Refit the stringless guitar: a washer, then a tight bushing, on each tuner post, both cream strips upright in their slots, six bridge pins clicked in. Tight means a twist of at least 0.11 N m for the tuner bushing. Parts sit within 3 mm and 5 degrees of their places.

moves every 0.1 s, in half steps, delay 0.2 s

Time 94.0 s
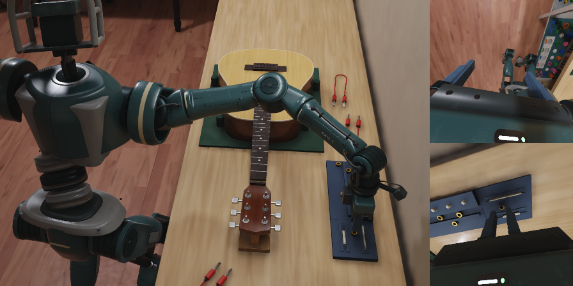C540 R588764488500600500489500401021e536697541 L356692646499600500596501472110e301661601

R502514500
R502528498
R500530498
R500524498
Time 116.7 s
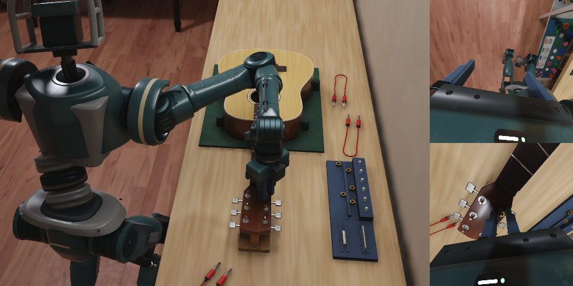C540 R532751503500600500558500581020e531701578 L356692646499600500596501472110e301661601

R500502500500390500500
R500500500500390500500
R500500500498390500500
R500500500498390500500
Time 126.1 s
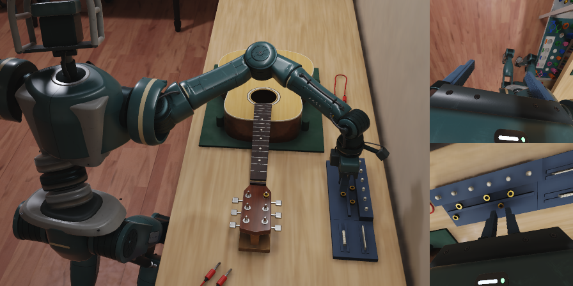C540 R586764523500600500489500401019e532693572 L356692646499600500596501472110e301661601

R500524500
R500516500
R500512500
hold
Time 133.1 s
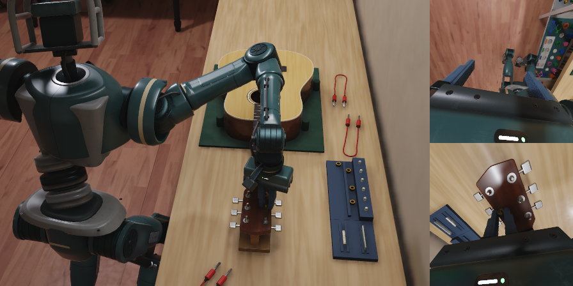C540 R532750494500600500415500552013e532692569 L356692646499600500596501472110e301661601

R504500497500584500500
R503500495500584500500
R501500496500584498500
R501500496500584500500
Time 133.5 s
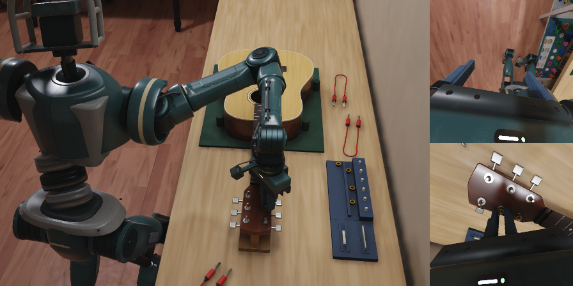C540 R532750493500600500462500592013e533695568 L356692646499600500596501472110e301661601

R501500496500584500500
R499500496500582500500
R499500496500582500500
R499500496500584500500
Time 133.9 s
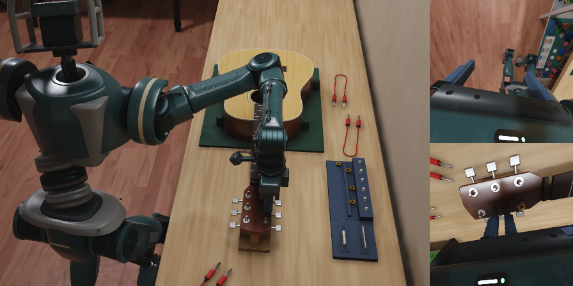C540 R532751492500600500524500597013e535698567 L356692646499600500596501472110e301661601

R497500496500584500500
R498500498500584500500
R498500498500578500500
R498500498500548500500
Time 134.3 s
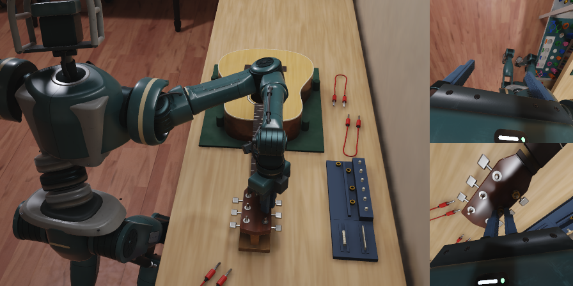C540 R532751491500600500577500564013e535701566 L356692646499600500596501472110e301661601

R500500500
hold
R500500500500500500500
R500500500500500500510
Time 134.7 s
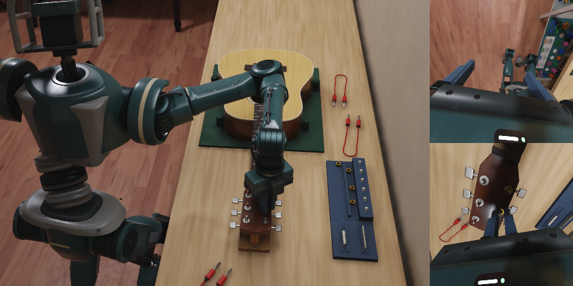C540 R532751491500600500589500546013e536702566 L356692646499600500596501472110e301661601

R500500500500500500506
hold
hold
R500500500500494500500
R500500502500458500500
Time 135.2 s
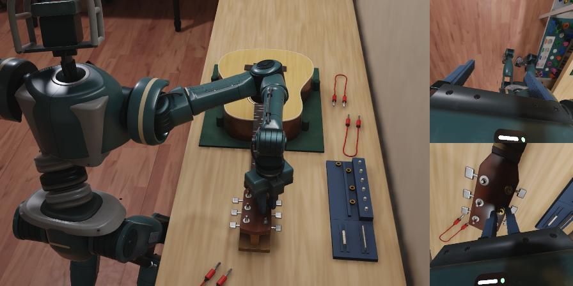C540 R532751491500600500589500546019e536702566 L356692646499600500596501472110e301661601

R500500502500418500500
R500500500500402500500
R498500500500398500500e494478503
R498500500500398500500
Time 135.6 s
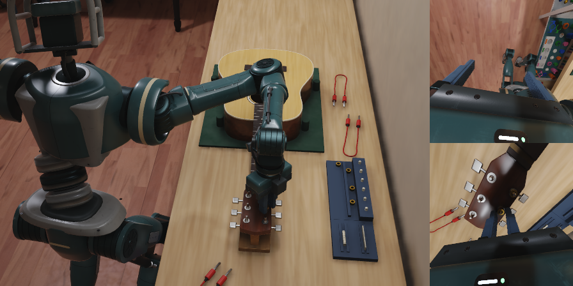C540 R532751491500600500563500578019e535700566 L356692646499600500596501472110e301661601

R498500500500398500500
R500498500498398500500
R498498498498398500500
R498500498500398500500
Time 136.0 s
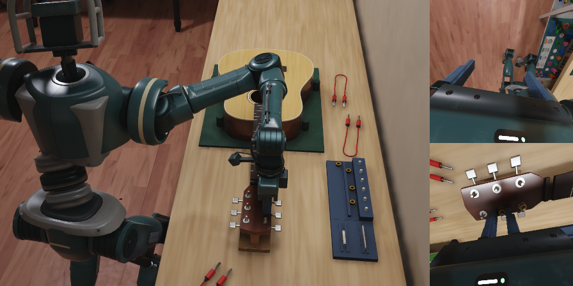C540 R532751492500600500491500600020e534696567 L356692646499600500596501472110e301661601

R500500498500398500500
R500500500498398500500
R500500500498398500500
R500500498500398500500
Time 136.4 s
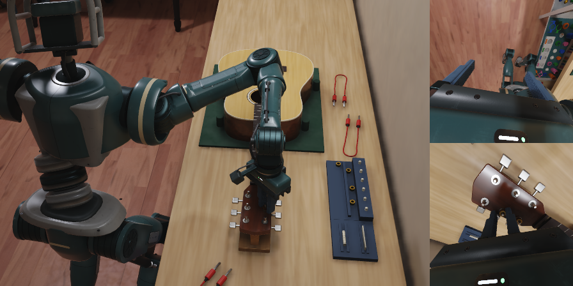C540 R531751492500600500424500565020e533692567 L356692646499600500596501472110e301661601

R500500500500398502500
R500500500498398502500e490472500
R500500502500398500500
R498500502500398500500
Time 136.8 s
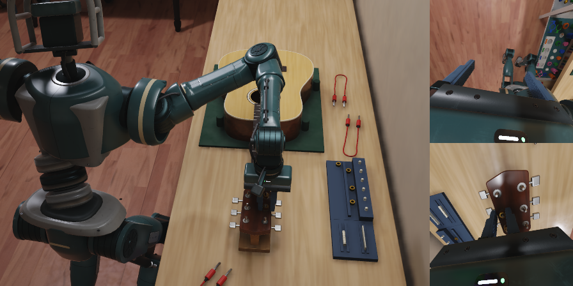C540 R531751492500600500400500494019e531687567 L356692646499600500596501472110e301661601

R498500500500398500500
R500498502500398500500
R500500500500398500500
R500500500500398502500
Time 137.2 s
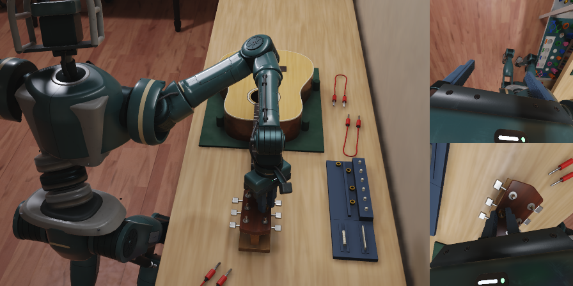C540 R531750492500600500433500426019e529682566 L356692646499600500596501472110e301661601

R500500500498398502500e482466493
R500500502498398500500
R498500502500400500500
R498500500500400500500
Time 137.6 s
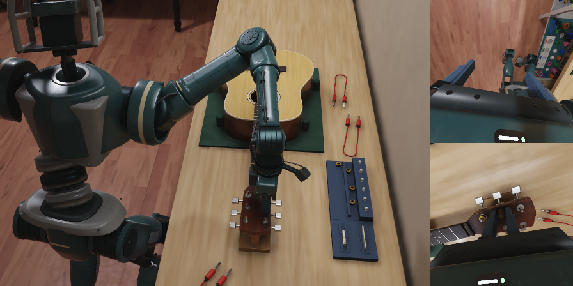C540 R531751492500600500504500400019e525674564 L356692646499600500596501472110e301661601

R500500500500404500500
R500500500500440500500
R500498500500480500500
hold
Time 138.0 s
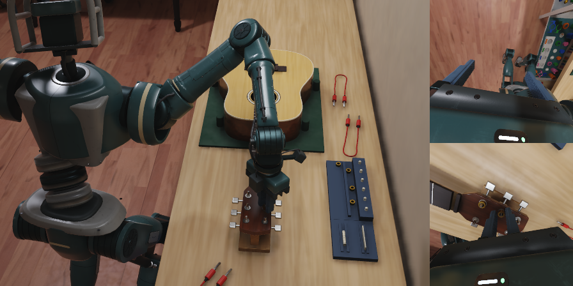C540 R531750492500600500568500427019e522669562 L356692646499600500596501472110e301661601

hold
R500500500500500500481
hold
hold
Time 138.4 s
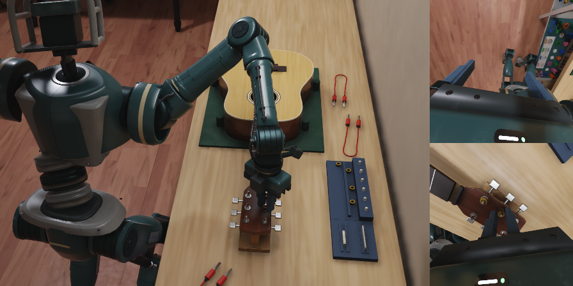C540 R531750492500600500571500429018e522669562 L356692646499600500596501472110e301661601

hold
R500500500500508500500
R500502500500544500500
R500502500500582500500
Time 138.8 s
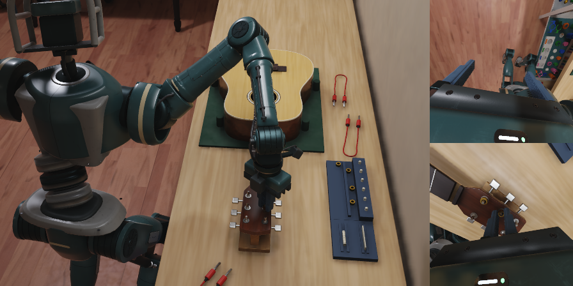C540 R531750492500600500570500429013e522669562 L356692646499600500596501472110e301661601

R500502500500600500500
R500500500500602500500
R500500500500604500500e514528510
R500500500500604500500
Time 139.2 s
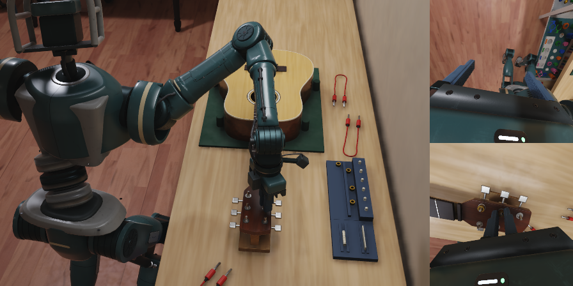C540 R531750492500600500517500402013e526676565 L356692646499600500596501472110e301661601

R500500500500602500500
R500500500500602500500
R500500500500604500500
R502500500500604500500
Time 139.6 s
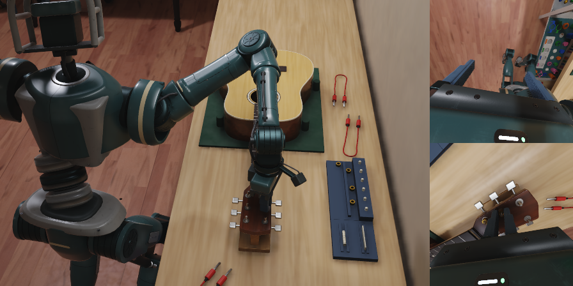C540 R531750492500600500443500418013e529682566 L356692646499600500596501472110e301661601

R502500500500604500500
R502500502500602498500
R500500502500602498500
R500500502500604500500
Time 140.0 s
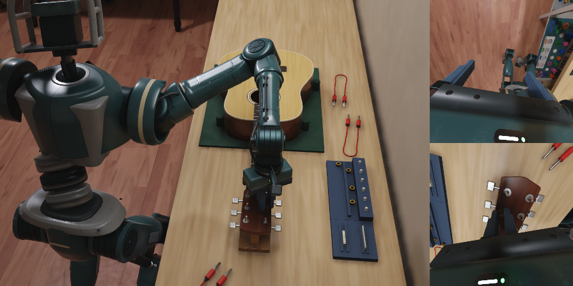C540 R531750492500600500402500482013e532689567 L356692646499600500596501472110e301661601

R500500500500604500500
R500500500500602498500e504514501
R502500502500602498500
R502500502500604498500
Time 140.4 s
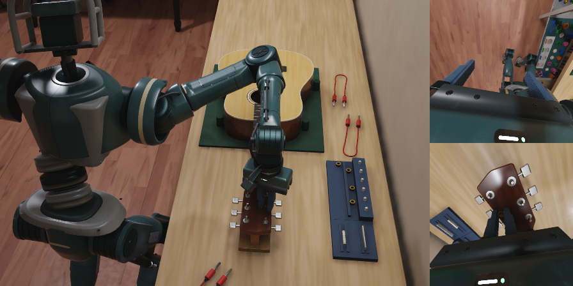C540 R531750492500600500418500557013e533693568 L356692646499600500596501472110e301661601

R502500502500604498500
R500500500500602498500
R500500500500602498500
R500500500500604500500
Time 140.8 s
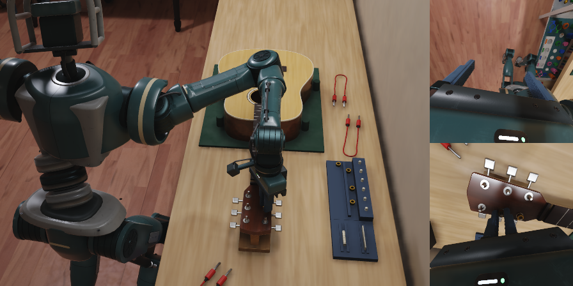C540 R531750492500600500482500598013e534697568 L356692646499600500596501472110e301661601

R500500500500604500500
R500500500500604500500
R500500500500604500500
R500500500500596498500
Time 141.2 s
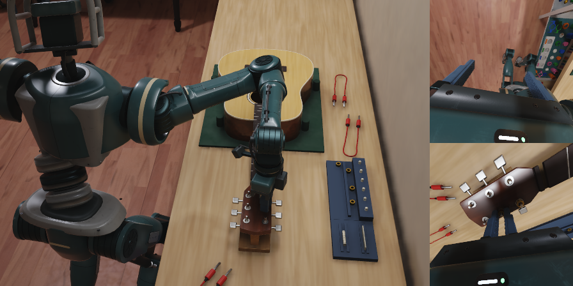C540 R531750492500600500556500583013e535701568 L356692646499600500596501472110e301661601

R500500500500560498500
hold
hold
hold
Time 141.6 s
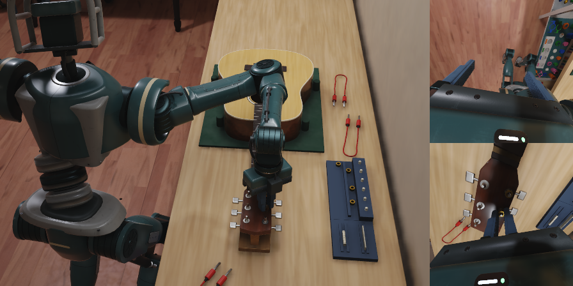C540 R531751492500600500592500540013e536703567 L356692646499600500596501472110e301661601

R500500500500500500510
R500500500500500500506
hold
hold
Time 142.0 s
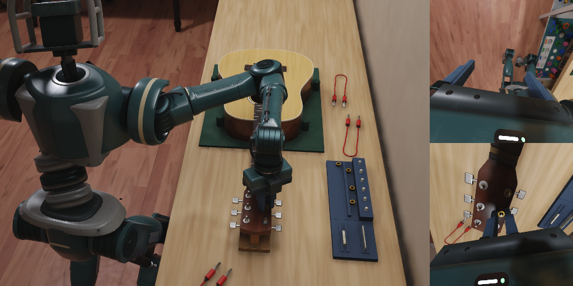C540 R531751492500600500592500540019e535703567 L356692646499600500596501472110e301661601

R500500500500478500500
R500500500500436500500
R500500500500408500500
R500500500500398500500e496480501
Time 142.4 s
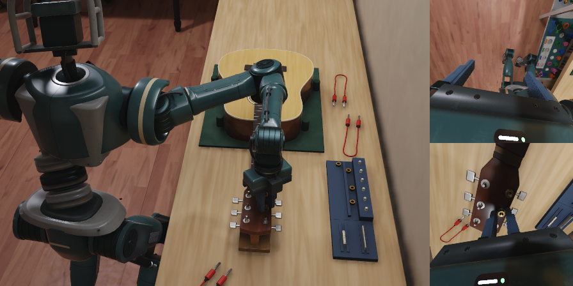C540 R531751492500600500581500559019e535702567 L356692646499600500596501472110e301661601

R500500500500398502500
R500500500500398502500
R500500500500398500500
R500500500500398500500
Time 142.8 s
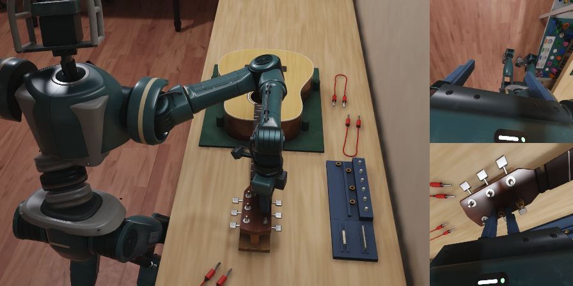C540 R531751492500600500517500599019e535698568 L356692646499600500596501472110e301661601

R500500500500398500500
R500500500500398500500
R500500500500398500500
R500500500500398500500e492476501
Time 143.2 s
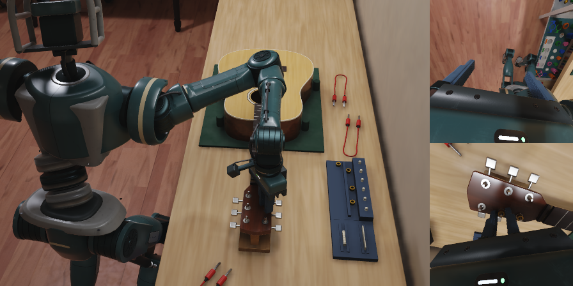C540 R531751492500600500443500582019e534695568 L356692646499600500596501472110e301661601

R500500500500398500500
R500500500498398500500
R500500500498398500500
R500500500500398502500
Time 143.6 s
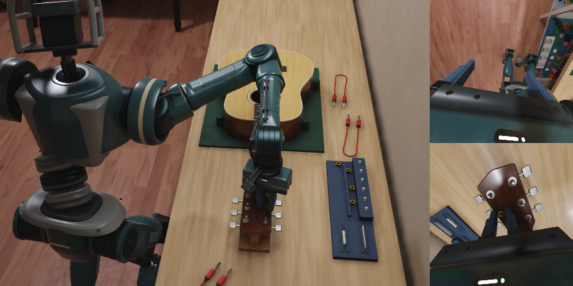C540 R531751492501600500402500519019e532690567 L356692646499600500596501472110e301661601

R500500500500398502500
R500500500500398500500
R500500500500398500500e487470496
R500500500500398500500
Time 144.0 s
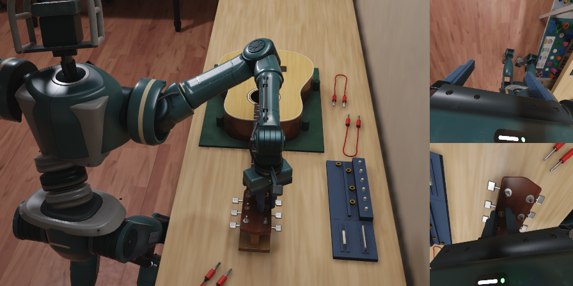C540 R531751492500600500417500445019e530685567 L356692646499600500596501472110e301661601

R500500500500398500500
R500500500498400500500
R500500500498398500500
R500500500500398502500
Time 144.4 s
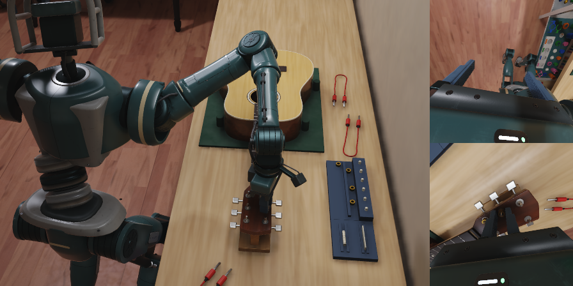C540 R531751492500600500478500402019e527679566 L356692646499600500596501472110e301661601

R500498500500398502500e481464487
R500500500500398500500
R498500500500422500500
R500500500500464500500
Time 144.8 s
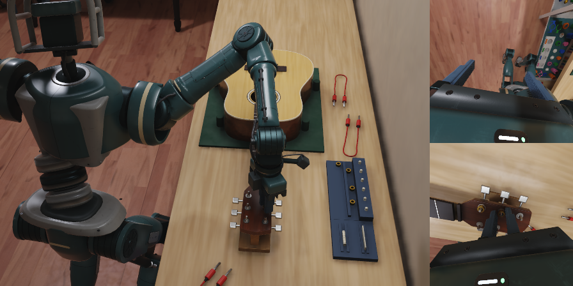C540 R531751492500600500553500415019e523671563 L356692646499600500596501472110e301661601

R500500500498490500500
hold
hold
R500500500500502500481
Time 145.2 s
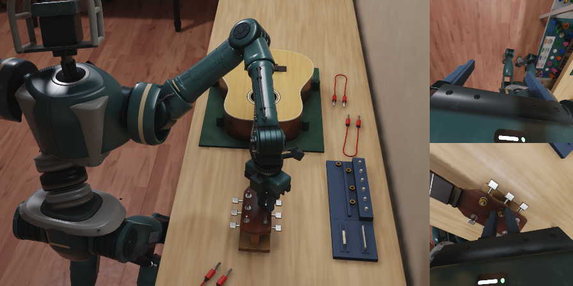C540 R531751492500600500567500426019e522670563 L356692646499600500596501472110e301661601

hold
hold
hold
R500500500502522500500
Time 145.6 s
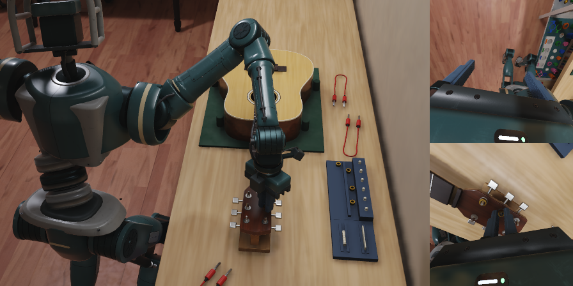C540 R531751492500600500566500425013e523670563 L356692646499600500596501472110e301661601

R500500500502564500500
R500500500500594500500
R500500500500602500500
R500500500500602500500
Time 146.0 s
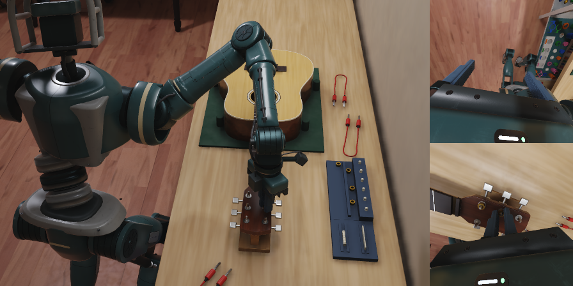C540 R531751492500600500530500405012e525674564 L356692646499600500596501472110e301661601

R500500500500602500500
R500500500500602500500e511524506
R500500500500602500500
R500500500500602500500
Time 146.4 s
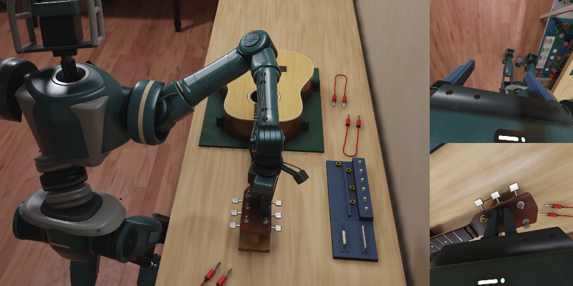C540 R531751492500600500455500411012e529681566 L356692646499600500596501472110e301661601

R500500500500602500500
R500500500500602500500
R500500500500602500500
R500500500500602500500
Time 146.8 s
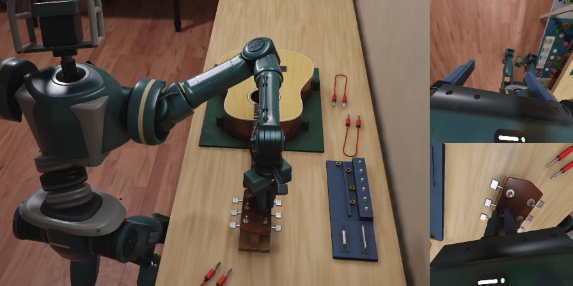C540 R531751492500600500405500468012e531687567 L356692646499600500596501472110e301661601

R500500500500602500500
R500500500500602500500
R500500500500602500500
R500500500500602500500
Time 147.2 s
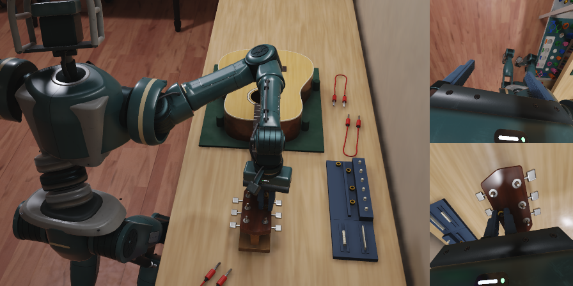C540 R531751492500600501410500543012e533692567 L356692646499600500596501472110e301661601

R500500500498602500500e503512504
R500500500498602500500
R500500500500602498500
R500500500500602498500
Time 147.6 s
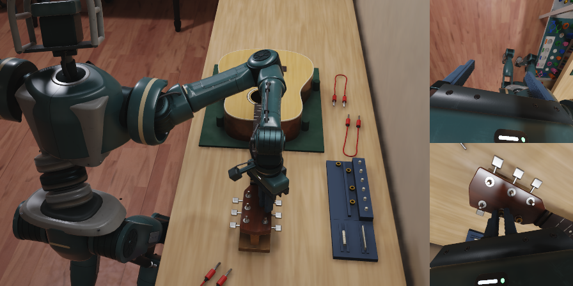C540 R531751492500600500465500594012e534696568 L356692646499600500596501472110e301661601

R500500500500602500500
R500500500500604500500
R500500500500602500500
R500500500500602500500
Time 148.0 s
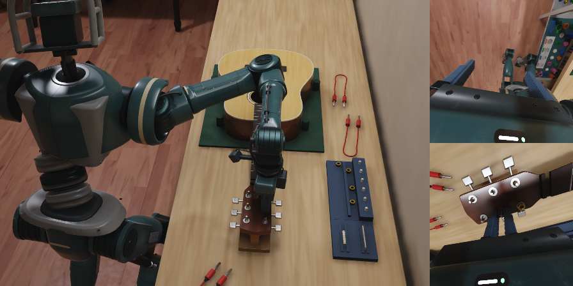C540 R531751492500600500541500591012e535700567 L356692646499600500596501472110e301661601

R500500500500602500500
R500500502500580500500
R500500502500538500500
hold
